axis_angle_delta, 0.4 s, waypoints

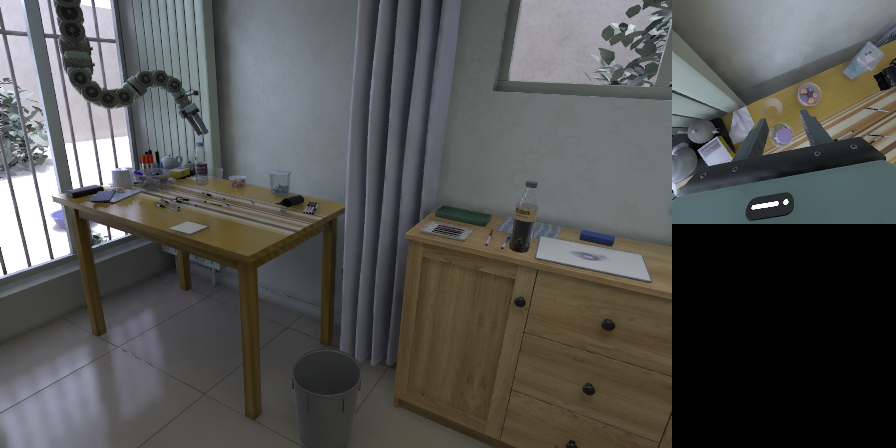R 454 -357 1019, 30 -37 -88, -44 -87 22, 55. Base. Camera -1388 -1657 1333, 90 28 -34, 31 -95 4

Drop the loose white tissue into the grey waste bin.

position: 7.0 8.5 -6.3; rotation: 0.38 -0.68 -0.62 14.1
base: 0.0 0.0 0.0
